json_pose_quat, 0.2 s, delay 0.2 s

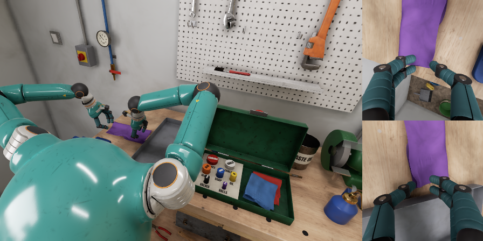R 457 80 64, 34 20 -92, 94 -11 33, 26, tips 0 -22 146, 12 21 147, -12 21 147. L 466 274 63, 31 -24 -92, -95 -10 -30, 26, tips 0 22 145, 12 -21 147, -12 -21 146. Base. Camera -231 -333 665, 80 23 -55, 30 -95 5
{"right": {"position": [0.457, 0.080, 0.064], "rotation": [0.043, 0.718, 0.666, 0.199], "gripper": 0.026, "thumb": [0.000, -0.022, 0.146], "index": [0.012, 0.021, 0.147], "middle": [-0.012, 0.021, 0.147]}, "left": {"position": [0.466, 0.274, 0.063], "rotation": [0.020, -0.715, 0.670, -0.200], "gripper": 0.026, "thumb": [0.000, 0.022, 0.145], "index": [0.012, -0.021, 0.147], "middle": [-0.012, -0.021, 0.146]}, "base": [0.000, 0.000, 0.000]}

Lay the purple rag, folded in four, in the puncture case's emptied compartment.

{"right": {"position": [0.453, 0.065, 0.083], "rotation": [0.047, 0.639, 0.743, 0.191], "gripper": 0.029, "index": [0.012, 0.022, 0.147], "middle": [-0.012, 0.022, 0.147]}, "left": {"position": [0.475, 0.265, 0.079], "rotation": [-0.007, -0.788, 0.590, -0.174], "index": [0.012, -0.021, 0.146], "middle": [-0.012, -0.020, 0.147]}}
